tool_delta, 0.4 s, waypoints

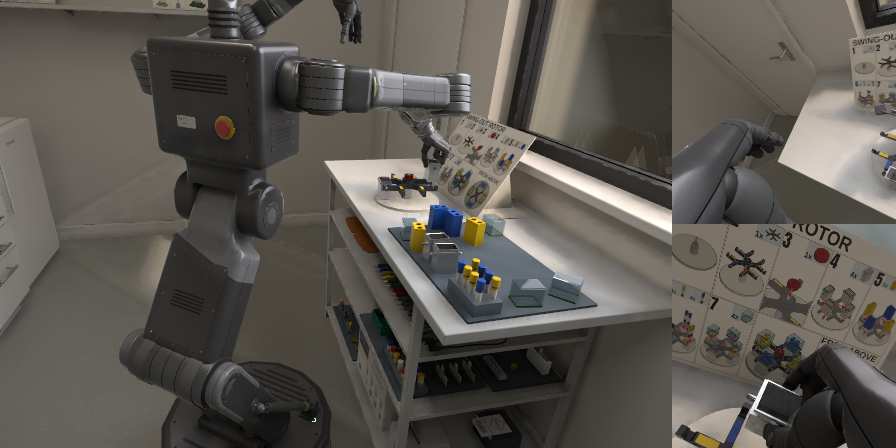R 343 405 1421, -2 96 28, 100 0 7, 18, tips 15 23 124, 15 68 125, 6 45 62, -10 43 56, -22 42 51. L 47 29 1421, 0 100 0, -43 0 -90, 96, tips 15 12 123, 21 -106 124, 4 -106 125, -13 -107 122, -28 -104 102. Base. Camera 1367, 2 41 91, 100 -4 0

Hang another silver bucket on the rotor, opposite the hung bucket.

R495501511498500499485t501514497i502486496m500499501r500500500l500500500 L500500500 B500500500
